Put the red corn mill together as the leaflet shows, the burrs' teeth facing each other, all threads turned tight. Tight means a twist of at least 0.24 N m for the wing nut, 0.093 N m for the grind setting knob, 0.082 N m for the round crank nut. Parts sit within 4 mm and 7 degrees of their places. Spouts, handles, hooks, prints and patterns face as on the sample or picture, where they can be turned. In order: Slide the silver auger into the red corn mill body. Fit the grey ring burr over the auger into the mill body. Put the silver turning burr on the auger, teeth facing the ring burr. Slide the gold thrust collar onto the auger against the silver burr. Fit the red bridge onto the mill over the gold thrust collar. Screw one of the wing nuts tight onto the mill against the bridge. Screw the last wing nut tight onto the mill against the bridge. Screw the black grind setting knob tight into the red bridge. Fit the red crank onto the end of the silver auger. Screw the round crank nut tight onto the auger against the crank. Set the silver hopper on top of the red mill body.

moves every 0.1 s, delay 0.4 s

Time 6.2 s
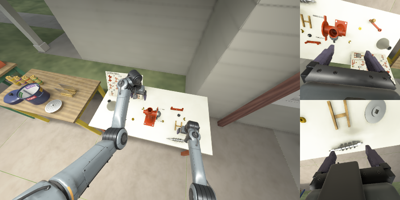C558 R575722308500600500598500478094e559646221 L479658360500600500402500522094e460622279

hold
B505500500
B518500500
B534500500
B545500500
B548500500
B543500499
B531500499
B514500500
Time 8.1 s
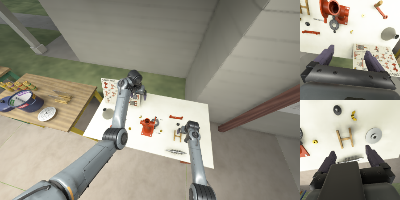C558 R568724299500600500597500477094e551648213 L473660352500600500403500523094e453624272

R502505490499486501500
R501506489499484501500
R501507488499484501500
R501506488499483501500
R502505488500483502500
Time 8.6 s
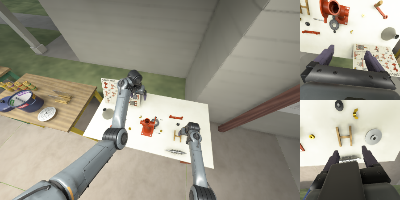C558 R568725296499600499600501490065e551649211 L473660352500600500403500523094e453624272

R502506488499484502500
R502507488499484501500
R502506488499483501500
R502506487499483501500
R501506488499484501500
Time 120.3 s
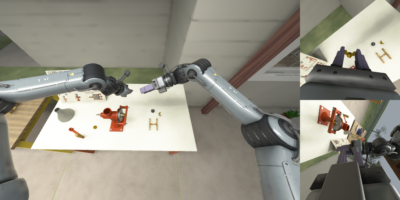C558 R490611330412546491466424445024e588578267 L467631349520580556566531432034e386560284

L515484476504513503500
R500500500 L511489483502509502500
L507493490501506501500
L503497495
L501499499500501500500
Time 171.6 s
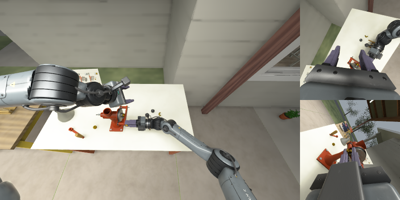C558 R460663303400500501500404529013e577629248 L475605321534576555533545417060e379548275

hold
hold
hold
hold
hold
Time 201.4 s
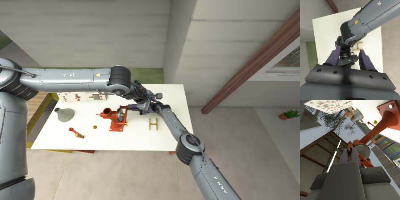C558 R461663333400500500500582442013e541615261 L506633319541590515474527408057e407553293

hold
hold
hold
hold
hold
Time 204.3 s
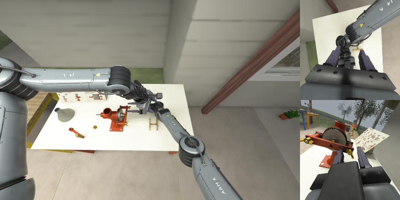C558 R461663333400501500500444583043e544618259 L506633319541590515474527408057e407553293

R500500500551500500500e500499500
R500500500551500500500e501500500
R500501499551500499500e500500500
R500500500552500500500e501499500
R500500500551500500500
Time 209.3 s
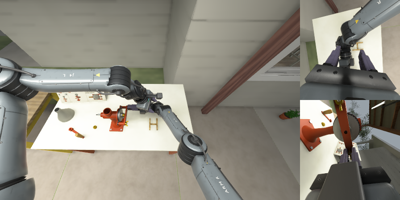C558 R461663333400500501500400509013e543616261 L506633319541590515474527408057e407553293

R499501501447499499500e499499500
R499501501447499499500e499499500
R499501501446500499500
R499501501446500499500e497498501
R499501500446499499500e498499500
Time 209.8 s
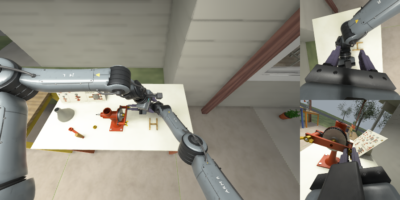C558 R461663333400500501501456590013e544616261 L506632319541590515474527407057e407552294

R499501500447499500500e500499499
R499501500447499500500e499499499
R499501500447499500500e498499500
R499500500446499500500e497499500
R499500500446499500500e497498500
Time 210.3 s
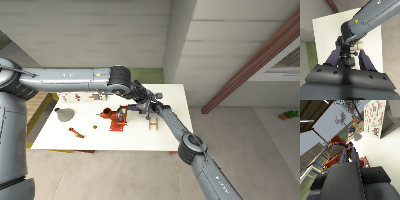C558 R461663333400500501500553585013e543616261 L506632319541590515474527408057e407552293

R499500500446499500500e495497500
R499500500452499500500
R499500500460500500500e493496501
R499500500473500499500e499498501
R499500500488500499500
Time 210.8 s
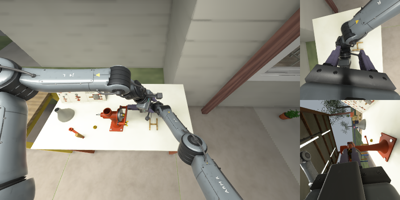C558 R461663333400500501500600499013e543616261 L506633319541590515474527408057e407553293

hold
hold
R499500500501500500530
hold
R500500500
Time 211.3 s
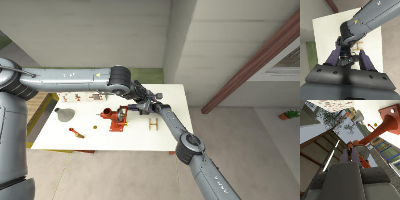C558 R461663333400500501500586449013e541615261 L506633319541590515474527408057e407553293

hold
hold
hold
hold
hold
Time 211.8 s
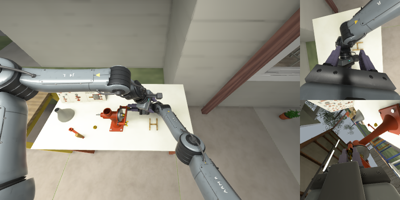C558 R461663333400500501500586450026e541615261 L506633319541590515474527408057e407553293

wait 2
R500500500502500500500
R500500500512500500500
R500500500525500499500
R500500500538500499500
R501500500547500500500
R500501500551500500500
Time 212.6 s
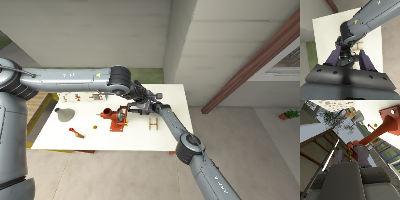C558 R461663333400500501500588453043e541615261 L506633319541590515474527408057e407553293

R500501500551500499500
R500500500551500499500
R500500500551500500500e490505496
R500500500550500500500e489504496
R499500499550500500500e496502499
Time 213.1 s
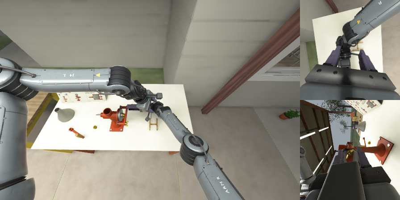C558 R461663333400500501501595531043e546617261 L506633319541590515474527408057e407553293

R500500501550500500500e499500500
R500500500551500500500e499500500
R499499500551500500500e500500500
R500500500551500499500e500500500
R500500500551500499500e501500501
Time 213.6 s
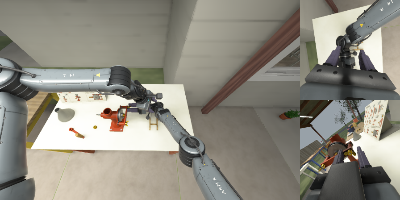C558 R461663333400500501501529596043e544619259 L506633319541590515474527408057e407553293

R500500500551500500500e501500500
R500500500551500500500e499500500
R500500500552500500500e499500500
R500500500551500500500e500500500
R500500500551500500500e501500500
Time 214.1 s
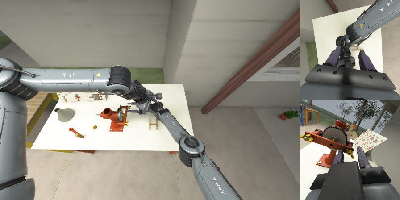C558 R461663333400501500500437578043e544619259 L506633319541590515474527408057e407553293

R500500500551500499500e501500500
R500500500551500499500e500500500
R500500500551500500500e500500500
R500500500551500500500e499500500
R500500500551500500500e500500500
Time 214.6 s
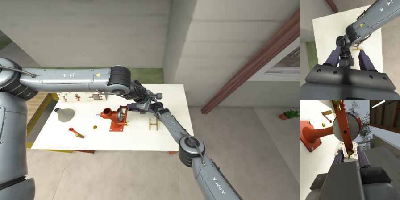C558 R461663333400500500500400492043e543618259 L506633319541590515474527408057e407553293

R500500500551500500500e500500500
R500500500551500500500e501500500
R500500500551500499500e500500500
R500500500551500499500e500500500
R500500500551499500500e499499500
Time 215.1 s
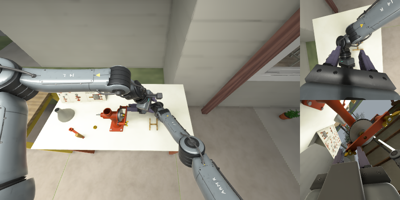C558 R461663333400500501499450413043e543619259 L506633319541590515474527408057e407553293

R500500500551499500500
R500500500550500500500e492502497
R500500500542500500500e496501498
R500500500532500500500
R500500500519500500500
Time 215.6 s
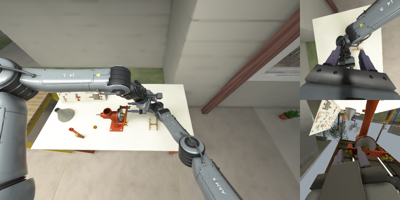C558 R461663333400500500500543410043e543618259 L506633319541590515474527408057e407553293

hold
hold
hold
hold
R500500500500500500460
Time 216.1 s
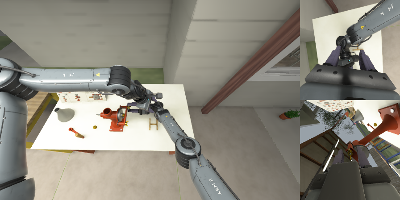C558 R461663333400500500500586450043e540619258 L506632319541590515474527408057e407552293

R500500500500500500460
R500500500500500500460
hold
R500500500500500500461
hold
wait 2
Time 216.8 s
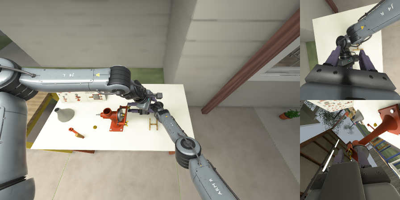C558 R461663333400500500500586450039e540619258 L506632319541590515474527408057e407552293

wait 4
R500500500497500500500
R500500500486500500500
R500500500474500500500
R500500500462500500500
R500500500452500500500
R500500500449500500500
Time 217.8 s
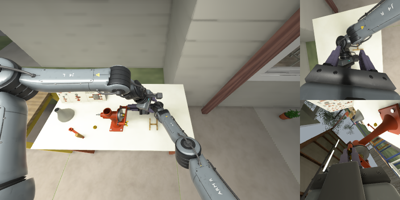C558 R461663333400500500500586448013e540619258 L506632319541590515474527408057e407553293

R500500500448500500500
R500500501448500500500e496493503
R500499501448499500500
R500499501448499500500e493495501
R500499501449500499500e502498502
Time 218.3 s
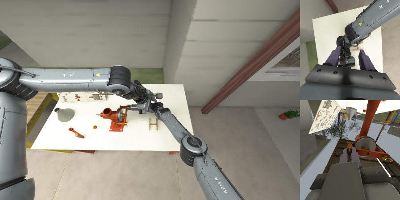C558 R461663333400500501499528404013e546618260 L506632319541590515474527408057e407552293

R500499501449499500500e501499500
R500500501449499500500
R500500501448500500500e499499500
R500500501448500500500e505501500
R500500501449500500500e501500500
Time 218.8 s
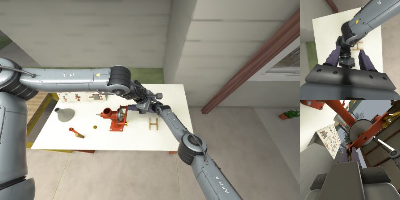C558 R461663333400500501499435424013e543616261 L506633319541590515474527408057e407553294

R500500501448500500500e499499501
R500500501448499499500e500499500
R500500501448499499500e499499500
R500500501449500500500e499498501
R500500501449500500500e499499501
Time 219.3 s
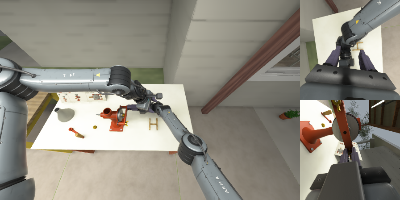C558 R461663333400500501500401512013e543616261 L506633319541590515474527408057e407553293

R500500501448499500500e499500500
R500501501448499500500e499500499
R500501501448499499500e499499500
R500501500448499499500e499499500
R500501500448500500500e498499501
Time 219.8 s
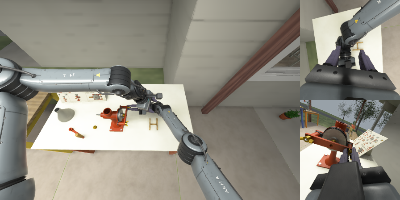C558 R461663333400500501501455590013e543616261 L506633319541590515474527407057e407553293

R500501500448500500500e498499501
R500501500448499500500e499500500
R500500500448499500500e498499500
R500500500448499500500e499499500
R500500500448499500500e498499500
